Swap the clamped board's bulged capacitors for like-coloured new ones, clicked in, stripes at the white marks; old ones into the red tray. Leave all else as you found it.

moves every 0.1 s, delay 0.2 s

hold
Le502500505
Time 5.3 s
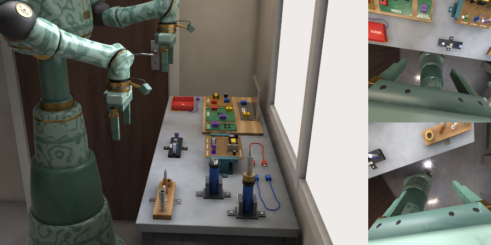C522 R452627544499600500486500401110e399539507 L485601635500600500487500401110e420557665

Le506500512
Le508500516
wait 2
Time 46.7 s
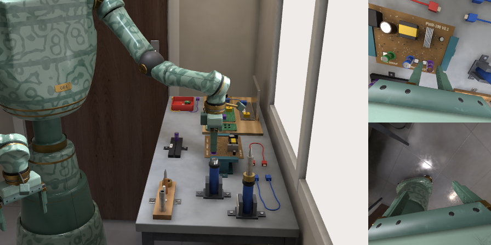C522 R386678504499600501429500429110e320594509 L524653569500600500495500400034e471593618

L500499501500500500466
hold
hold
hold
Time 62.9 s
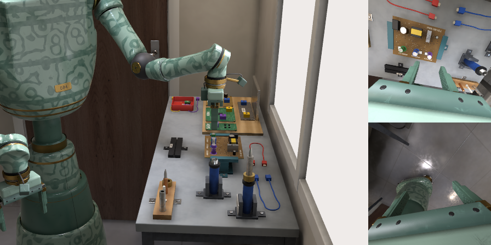C522 R386678504499600501429500429110e320594509 L524631569500600500495500400051e465593608

done
